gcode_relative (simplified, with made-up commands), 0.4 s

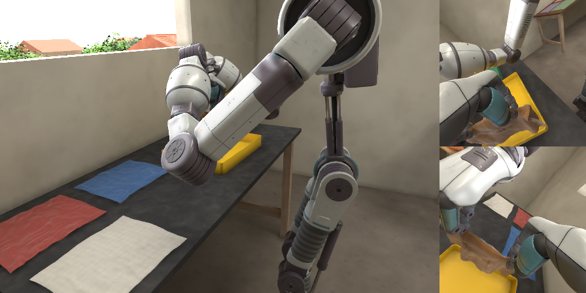R 548 -151 269, 0 0 -100, 24 97 1, 0, tips 21 37 153, 26 57 153, 6 55 152. L 394 -112 270, 1 2 -100, 24 97 2, 0, tips 20 -48 152, 28 -64 155, 6 -56 152. Base. Camera 22 1040 565, 28 -90 -35, -96 -29 -3

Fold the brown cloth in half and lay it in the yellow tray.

T1 G91 G1 X6.6 Y-50.7 Z0.8 A0.0 B0.0 C-0.5 S0.0
T2 G91 G1 X6.8 Y-49.9 Z0.2 A0.2 B0.1 C-0.6 S0.2
